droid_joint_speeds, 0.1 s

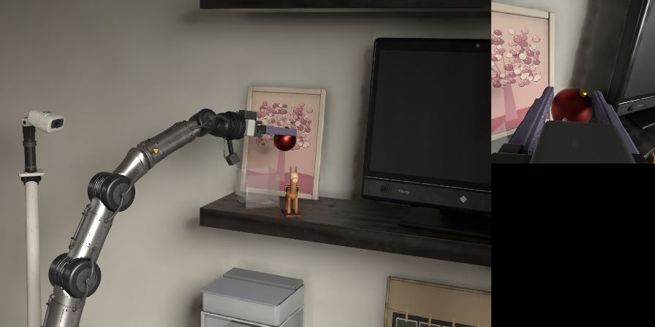R joints -27 19 3 49 -27 31 22, 604 242 207, 96 22 -15, 23 -97 6, 54. Camera -97 -1378 455, 34 92 -18, 94 -34 1

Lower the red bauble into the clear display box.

[-0.62, 0.49, -0.12, -0.64, -0.99, 1.05, 1.07, 0.40]
